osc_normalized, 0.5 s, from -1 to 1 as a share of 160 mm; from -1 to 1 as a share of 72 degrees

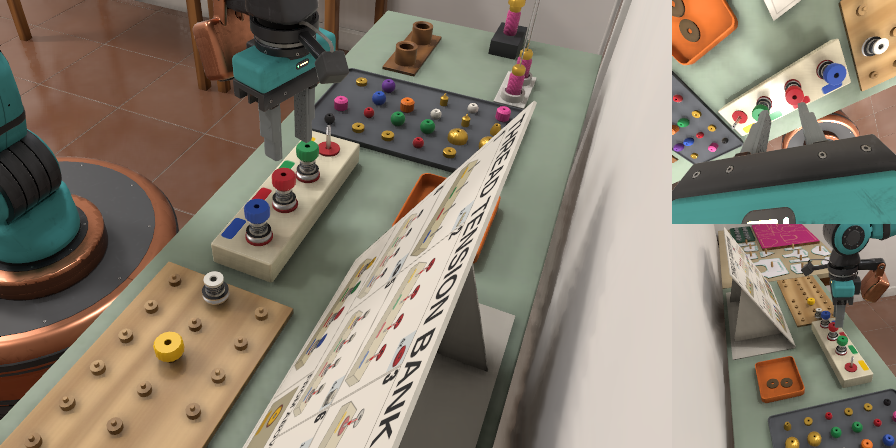R 631 169 119, -1 1 -100, 5 -100 -1, 39. Camera 1079 -226 536, -50 54 -68, 72 70 2

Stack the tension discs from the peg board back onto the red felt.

[0.205, -0.622, -0.035, -0.003, 0.004, -0.140, 0.29]
